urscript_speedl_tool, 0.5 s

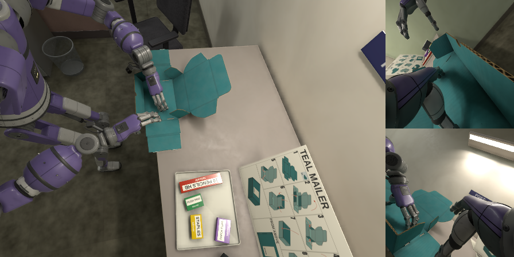R -124 681 324, 55 76 34, 65 -65 39, 96, tips 16 -12 123, 21 106 124, 4 106 125, -13 107 121. L -93 813 542, 34 94 5, -22 2 97, 96, tips 14 37 105, 21 -130 106, 4 -131 108, -12 -131 104. Base. Camera 810, 8 91 41, 100 -9 0

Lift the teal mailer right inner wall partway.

speedl(in_tool([-0.047, -0.121, 0.034, -0.68, 0.16, -0.12]), a=5) # right
rq_move(0) # right
set_thumb([0.000, 0.000, 0.000]) # right
set_index([0.000, 0.000, 0.000]) # right
set_middle([0.000, 0.000, 0.000]) # right
set_ring([0.000, 0.000, 0.000]) # right
speedl(in_tool([0.000, 0.000, 0.000, 0.00, 0.00, 0.00]), a=5) # left
rq_move(0) # left
set_thumb([0.003, 0.000, 0.002]) # left
set_index([-0.002, 0.000, 0.002]) # left
set_middle([0.000, 0.000, 0.000]) # left
set_ring([0.000, 0.000, 0.000]) # left
set_base([0.000, 0.000, 0.000])
